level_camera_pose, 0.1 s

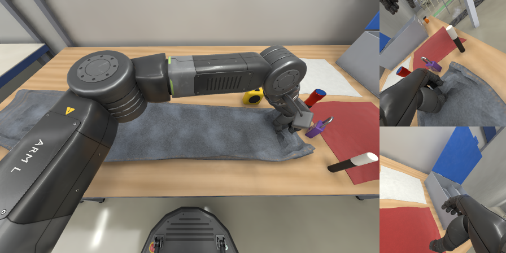R 525 148 171, 20 95 24, 61 -31 73, 78, tips 15 0 124, 21 93 126, 4 93 125, -13 93 122, -27 92 108. L 275 334 211, 3 100 0, -100 3 0, 0, tips 18 -47 120, 22 -63 125, 3 -59 125, -13 -56 122, -27 -57 109. Base. Head 0 38. Camera 350, 0 83 56, 100 0 0
R631537293520595524561469573078t500500500i500500500m500500500r500500500l500500500 L569583303503600500400503500000t500500500i500500500m500500500r500500500l500500500 B500500500 E500500

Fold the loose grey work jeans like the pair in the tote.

Rl499503499 L568585303502600500400502500000t504466477i497529487m501513494r500502499l500501500
